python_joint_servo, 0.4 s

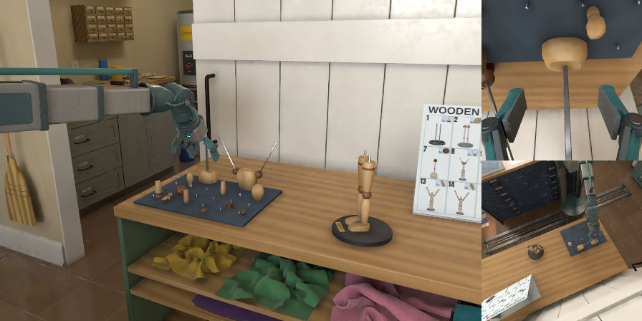R joints 17 85 107 109 11 -55 -22, 813 -203 103, 53 0 -85, 0 100 0, 73. Torso joints 703. Base. Camera -230 -880 474, 84 45 -30, 46 -89 -2
arm.servo_j([0.305, 1.486, 0.107, 0.109, 0.193, -0.962, -0.375])
arm.gripper.move(0.073)
torso.move(0.703)
base.move(0.000, 0.000, 0.000)

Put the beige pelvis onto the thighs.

arm.servo_j([0.291, 1.438, 0.119, 0.121, 0.193, -0.910, -0.370])
